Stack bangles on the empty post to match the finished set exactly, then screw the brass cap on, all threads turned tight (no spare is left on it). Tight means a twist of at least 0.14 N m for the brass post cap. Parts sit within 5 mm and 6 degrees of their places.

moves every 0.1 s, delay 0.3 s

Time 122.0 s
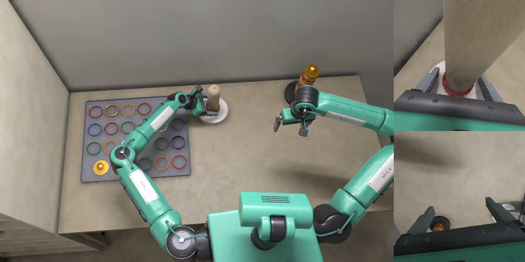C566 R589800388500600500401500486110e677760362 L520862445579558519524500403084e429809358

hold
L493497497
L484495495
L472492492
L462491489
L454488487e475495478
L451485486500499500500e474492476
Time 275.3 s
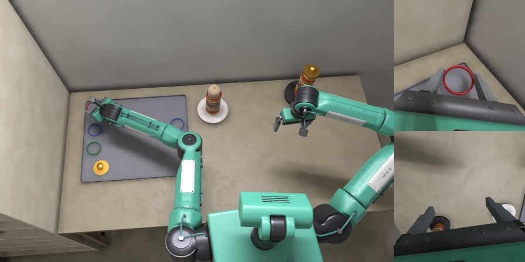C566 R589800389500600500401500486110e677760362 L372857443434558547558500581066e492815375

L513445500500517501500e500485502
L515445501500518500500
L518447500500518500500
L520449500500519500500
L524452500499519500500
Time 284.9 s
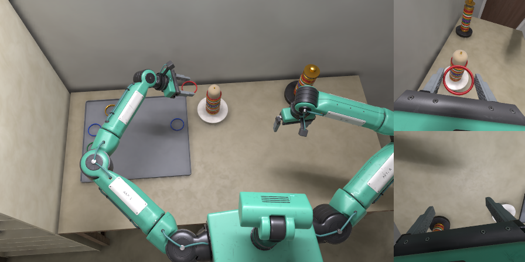C566 R589800388500600500401500486110e677760362 L494809439579558519523500403066e413781343

L536502507
L540503508
L537505507e521499519
L530506506e518499515
L521505504
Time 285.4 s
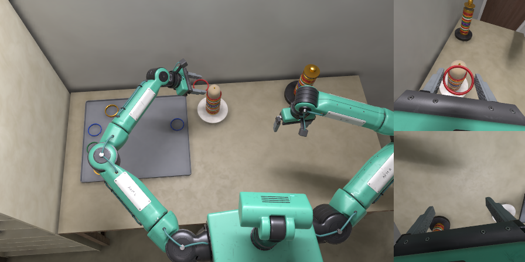C566 R589800389500600500401500486110e677760362 L512810443579558519523500403066e421781351

L514504502
L506502500
L502500499
hold
hold
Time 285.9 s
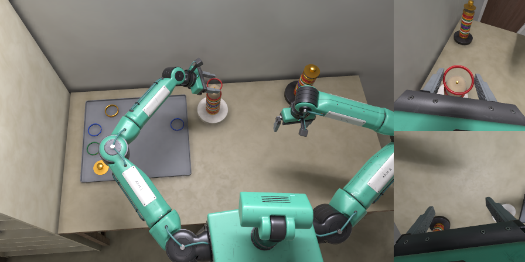C566 R589800389500600500401500486110e677760362 L520813445579558519523500403066e427781356

L499504499
L499511499
L498518499
L499521499
L499524499
L500523499e501510501
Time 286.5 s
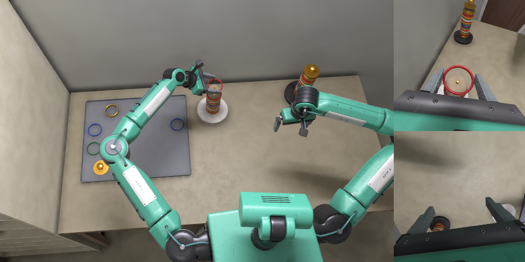C566 R589800388500600500401500486110e677760362 L520818445579558519523500403066e426784356

L500520498
L500513499500500500519
L499507499
hold
L500499498
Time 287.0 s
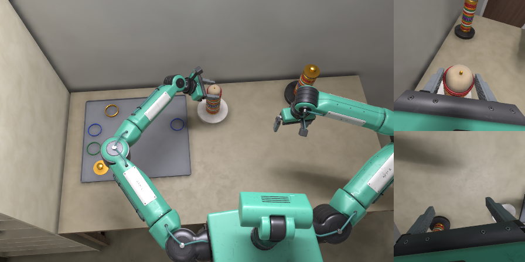C566 R589800388500600500401500486110e677760362 L520829445579558519523500403073e426789357

hold
L500499499
hold
hold
hold
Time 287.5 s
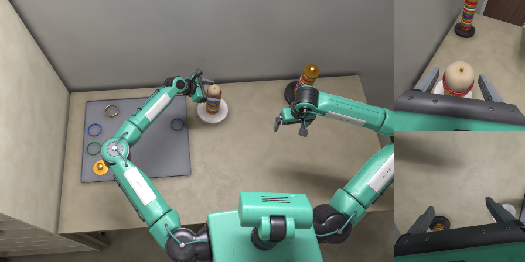C566 R589800388500600500401500486110e677760362 L520830445579558519523500403085e426789357

L493498497
L484496495
L471494492
L461492490
L452492490500499500500e478498479
L448492491500498500500
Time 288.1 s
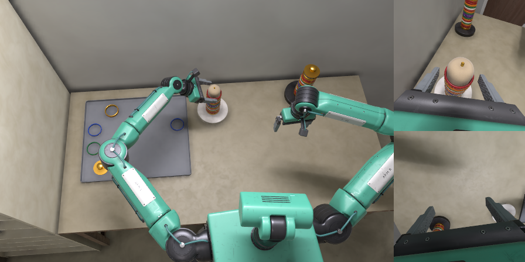C566 R589800389500600500401500486110e677760362 L511828443579558519524500403085e422789353

L445494493500496500500
L444497494500494500500
L444501496500491500500e480502475
L444503497500489500500e481502474
L444505498500488500500e483501474
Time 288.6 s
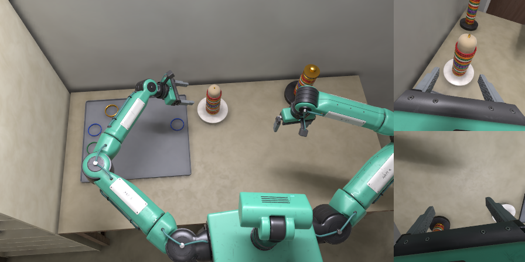C566 R589800388500600500401500486110e677760362 L482826440578558525531500405085e409790340

L443507498500487500500
L444508500500486500500
L445511500500486500500
L445513500500485501500
L445515500500484501500e492503482
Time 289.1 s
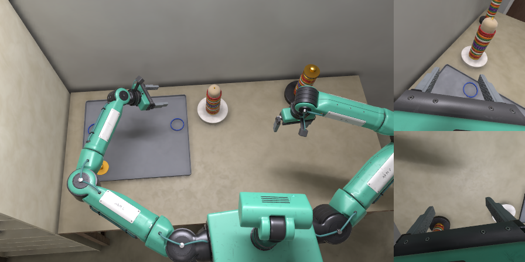C566 R589800388500600500401500486110e677760362 L455829439571558541550500414085e399791326

L446517500500484500500e493503485
L447518500500484500500e495506487
L447522500500484500500e496509491
L449524501500484500500e497508493
L452527501501485501500
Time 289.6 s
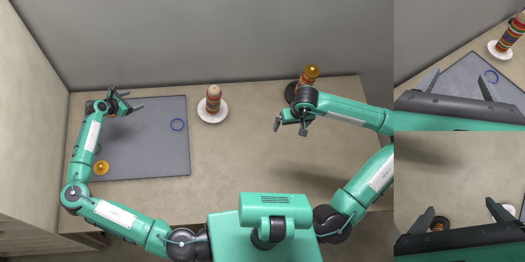C566 R589800388500600500401500486110e677760362 L426838440556558559573500431085e394794316

L454531500500486501500
L462532499500489500500
L470532499500492500500
L480525500
L489516499
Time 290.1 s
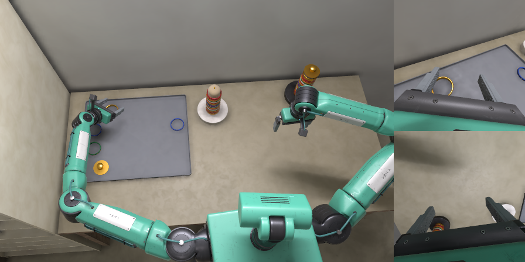C566 R589800388500600500401500486110e677760362 L400854441539558571588499452085e393800313

L496508499
hold
hold
L501498499
hold
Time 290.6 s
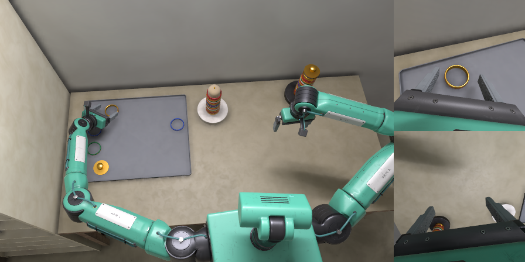C566 R589800388500600500401500486110e677760362 L394863441537558573589499455085e394805314

hold
L502498499
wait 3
L503503504
L505508510
L507514512e510516514
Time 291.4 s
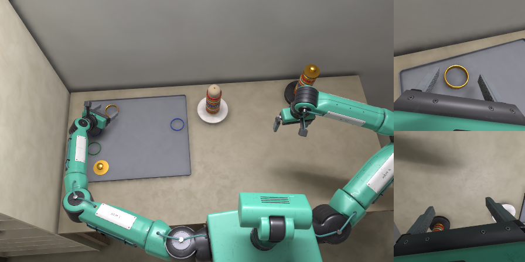C566 R589800388500600500401500486110e677760362 L394863441537558573589500455085e394805314

L506517511e510521515
L503518506
L502515502
L501507499
hold
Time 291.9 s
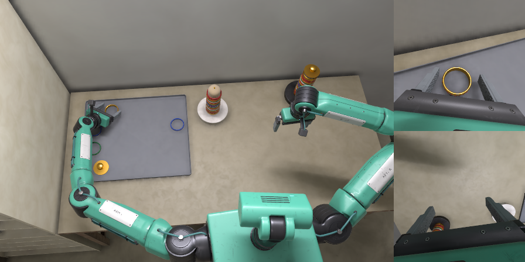C566 R589800388500600500401500486110e677760362 L396870446537558572589499455085e398812320

L501499499
L501499499500499501472
hold
L501499499500500500500
hold
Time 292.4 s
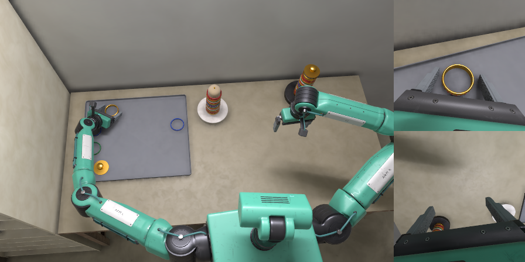C566 R589800388500600500401500486110e677760362 L396872446536558573590500456073e398813320

hold
hold
L501492500
L503483500
L508470499
L514461499500501500500
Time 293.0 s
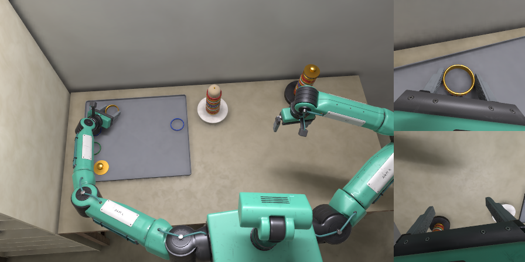C566 R589800388500600500401500486110e677760362 L396872446536558573590500456066e398812320

L523456499500504500500
L533455500500507500500
L540458499500509500500e499481502
L544461499500511500500e501483504
L547464499500512500500e503487508
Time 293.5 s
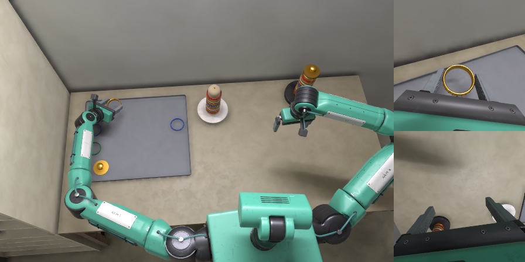C566 R589800388500600500401500486110e677760362 L408851446541558570587500450066e395803317

L548467499500513500500e505491512
Re500497501 L550468499501513500500e506490514
L551471499500513500500e507491516
L551473499500513500500e509493519
L552474499500514499500e511492520
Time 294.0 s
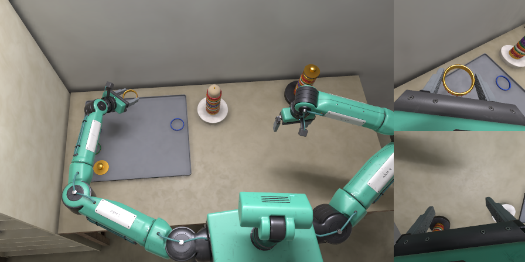C566 R589800388500600500401500486110e677759362 L433833446555558560573501432066e396795320

L553476499500514499500
L553479498500513500500
L554480499500513500500
L555481499500513500500
L554484499500512500500e519492526
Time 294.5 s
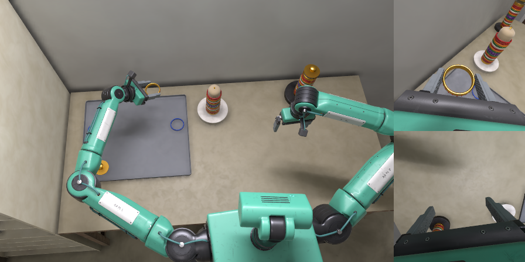C566 R589800388500600500401500486110e677760362 L461821446568558544554500416066e402791330

L555485498500512500500
L556487498500511500500
L555491499501510500500
L556495499501509500500
L554497498500508499500e526497526
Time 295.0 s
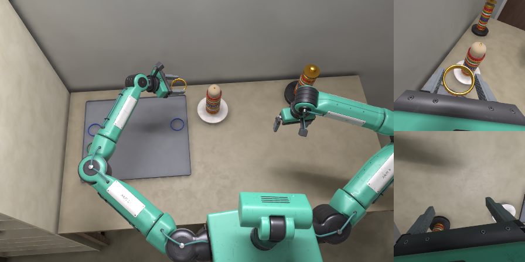C566 R589800388500600500401500486110e677760362 L487814445576558529536500407066e412788343

L550500498500506499500
L544503499500504500500
L533505499
L520504499
L509501498
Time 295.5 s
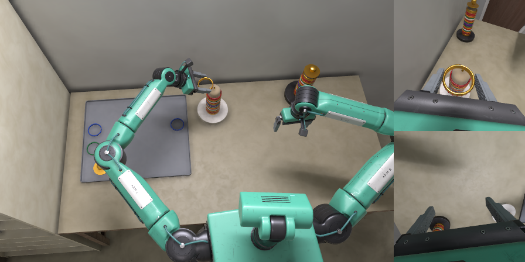C566 R589800388500600500401500486110e677760362 L515814445579558519524500403066e424787355

hold
hold
hold
hold
hold
L499500498
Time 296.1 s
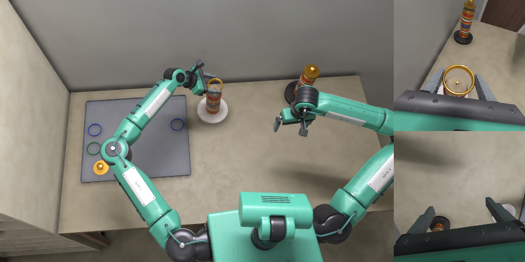C566 R589800389500600500401500486110e677760362 L520815445579558519523500403066e426787357

L498500498
hold
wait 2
L500505499
L500512500
L500520500
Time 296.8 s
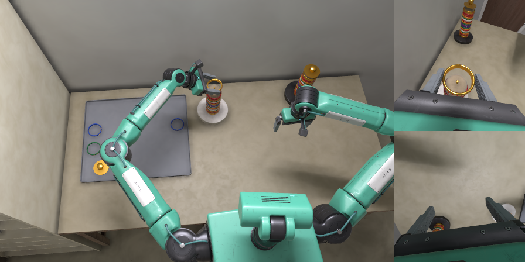C566 R589800389500600500401500486110e677760362 L520815445579558519523500403066e426788357

L500523499e501511501
L500521498
L499515499501500500519
L499507499
L500502499
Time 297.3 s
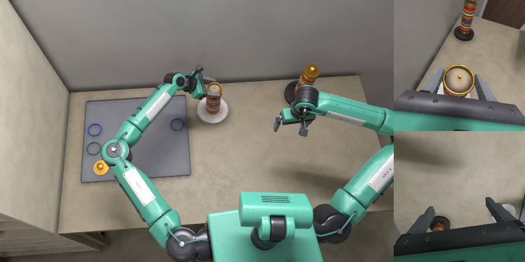C566 R589800389500600500401500486110e677760362 L520825445579558519523500403066e426792357

hold
hold
hold
L493497497
L485495495
L473494492
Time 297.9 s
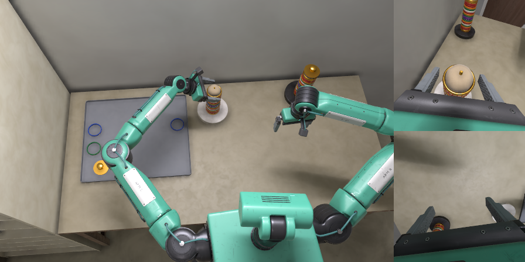C566 R589800388500600500401500486110e677760362 L520828445579558519523500403085e426794357

L464493488
L456493483499500501500e475497478
L451493480e474496474
L451494477499500503500e475495472
L451497475499500505500e477493472
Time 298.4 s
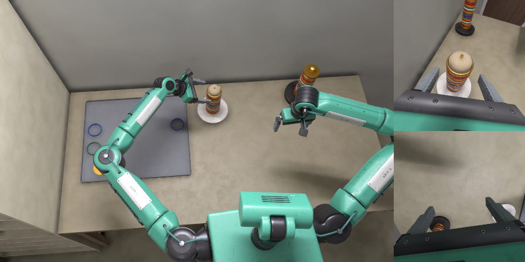C566 R589800389500600500401500486110e677759362 L502824439579559519524500403085e416793349

L452498474498500507500
L452500473497500509500
L451502471497500510500
L453505470497500511500
L453506470497500512500e486492473
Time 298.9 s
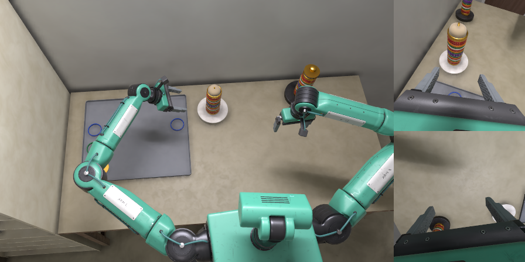C566 R589800388500600500401500486110e677760362 L475824426571568518524500403085e403789332

L453507470497500512500e487491472
L453509469496500512500
L453510469496500513500
L454511469496500514500
L455513469496500514500
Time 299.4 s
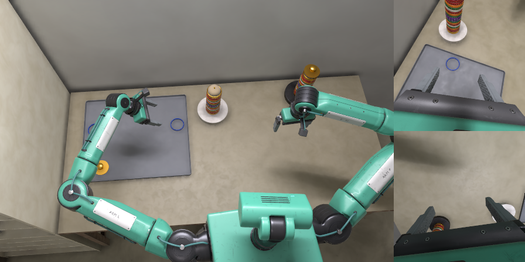C566 R589800388500600500401500486110e677760362 L450828410555583514525500403085e395786315

L454514469496500514500
L455515469496500514500
L455517469496500514500
L456519469496500514500e496501478
L456521470496500514500
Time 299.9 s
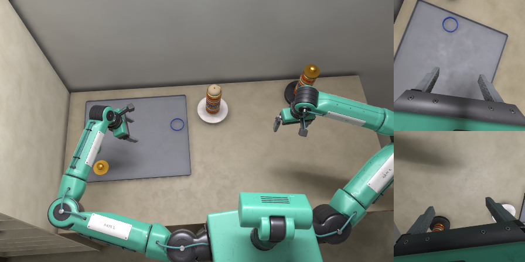C566 R589800388500600500401500486110e677760362 L425836394532594509525500403085e390788300

L458522471496500514500
L459526472496500513500
L461529473497500512500
L467530477498500510500
L474529482498500507500
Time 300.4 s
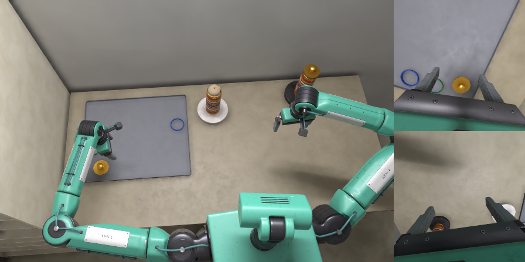C566 R589800388500600500401500486110e677760362 L404847381510599503525500403085e387790287

L483522488
L490515493
L495507496
hold
hold
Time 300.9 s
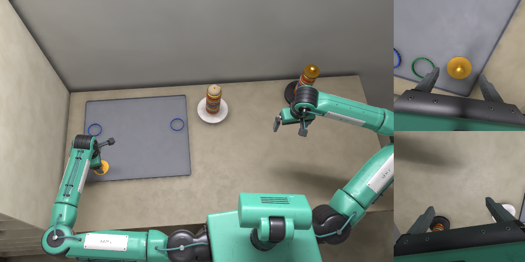C566 R589800388500600500401500486110e677760362 L391861373500600500525500403085e387793281

hold
hold
L502499500
L503498501
hold
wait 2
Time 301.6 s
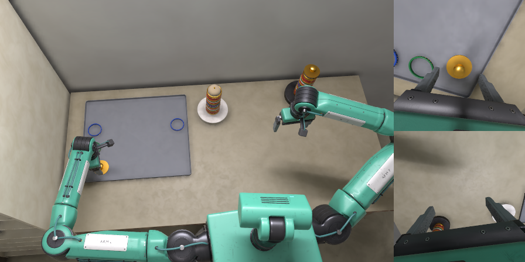C566 R589800388500600500401500486110e677760362 L391862373500600500525500403085e387793281

L499503498500500501471
L498509497
L498515497e500498503
L498518498
L500516499
L501513499
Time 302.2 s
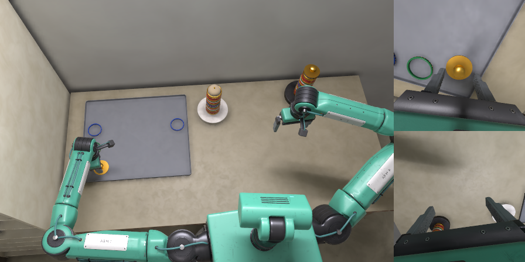C566 R589800388500600500401500486110e677760362 L390866372500600500525500403056e387793281

L500505499
L500501499
hold
L501499499500500500462
hold
